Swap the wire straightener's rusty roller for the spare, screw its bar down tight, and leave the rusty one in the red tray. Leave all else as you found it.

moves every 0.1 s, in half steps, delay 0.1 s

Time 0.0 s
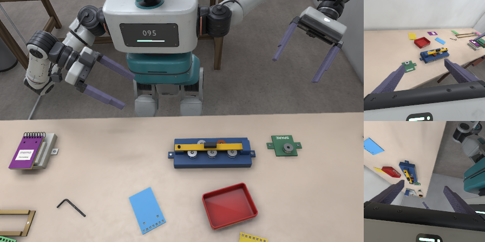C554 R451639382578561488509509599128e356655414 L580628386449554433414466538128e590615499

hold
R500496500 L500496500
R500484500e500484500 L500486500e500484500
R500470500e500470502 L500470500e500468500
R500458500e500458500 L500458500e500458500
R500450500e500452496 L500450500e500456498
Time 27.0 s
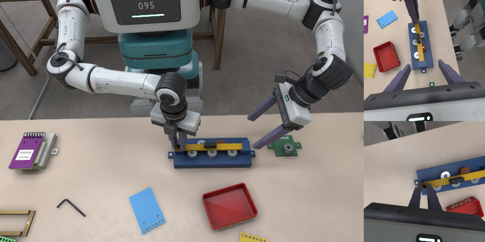C554 R490667345500600500583500445017e419605371 L546653348453588501502500600090e600602419

R500500500500608500500
R500500500500606500500
R500500500500600500483e504514502
R500500500500566500500
R500500502500528500500
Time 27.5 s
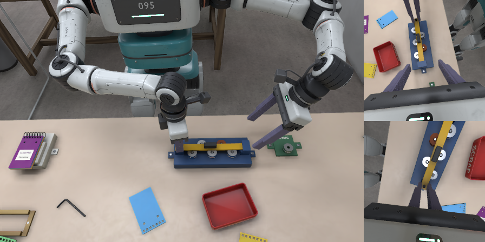C554 R490667345500600500502500400017e420608372 L546653348453588501502500600090e600602419

R500500500500508500500
hold
hold
hold
hold
R500500500500454500500
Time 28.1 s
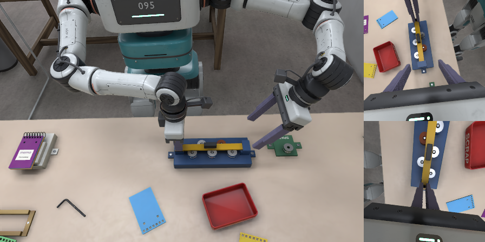C554 R490667345500600500496500400009e420608372 L546653348453588501502500600090e600602419

R500500500500408500500
R500500500500394500500
R500500500500394500500
R500500500500392500500
R500500500500392500500
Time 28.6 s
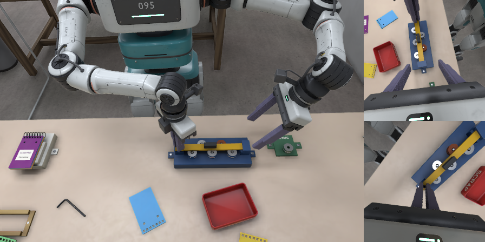C554 R490667345500600500573500431009e419605371 L546653348453588501502500600090e600602419

R500500500500394500500
R500500500500394500500
R500500500500392500500
R500500500500392500500
R500500500500392500500
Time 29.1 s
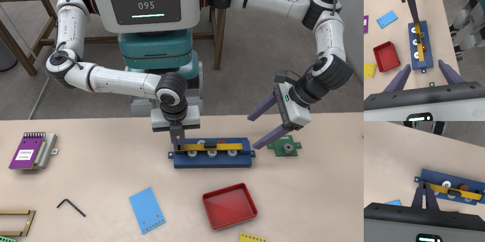C554 R490667345500600500593500536009e419603371 L546653348453588501502500600090e600602419

R500500500500392500500
R500500500500392500500
R500500500500392500500
R500500500500394500500
R500500500500394500500
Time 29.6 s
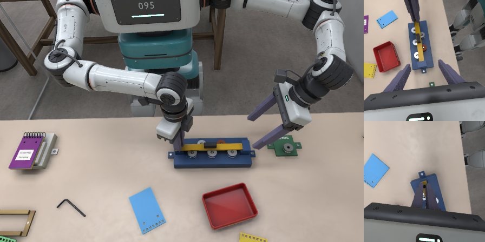C554 R490667345500600500527500596009e419601371 L546653348453588501502500600090e600602419

R500500500500392500500
R500500500500392500500
R500500500500392500500
R500500500500392500500
R500500500500392500500
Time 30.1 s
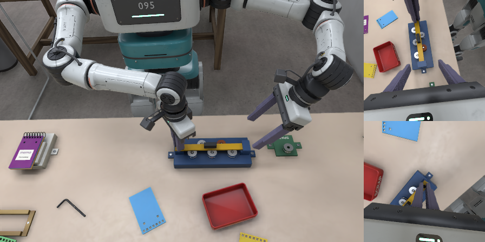C554 R490667345500600500424500566009e419600371 L546653348453588501502500600090e600602419

R500500500500394500500
R500500500500394500500
R500500500500392500500
R500500500500392500500
R500500500500392500500
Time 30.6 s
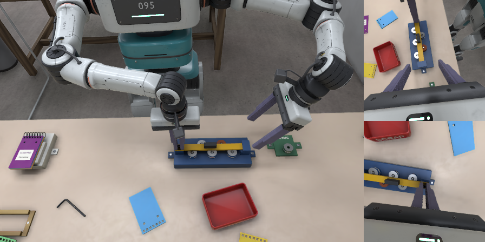C554 R490667345500600500402500479009e419599371 L546653348453588501502500600090e600602419

R500500500500392500500
R500500500500400500510
R500500500500434500508
R500500500500472500500
hold
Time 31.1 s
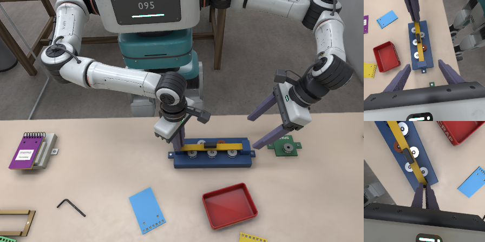C554 R490667345500600500448500415015e419598371 L546653348453588501502500600090e600602419

hold
R500500500500500500500
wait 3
R500500500500546500500e502510500
R500500500500592500500
R500500500500606500500
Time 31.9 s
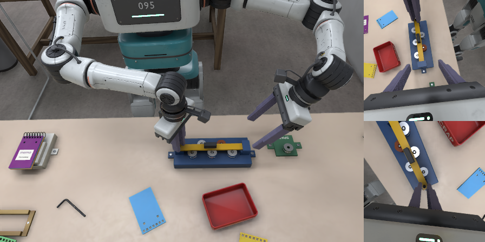C554 R490666345500600500430500429017e419599371 L546653348453588501502500600090e600602419

R500500500500606500500
R500500500500608500500
R500500500500608500500
R500500500500606500500
R502500500500608500500
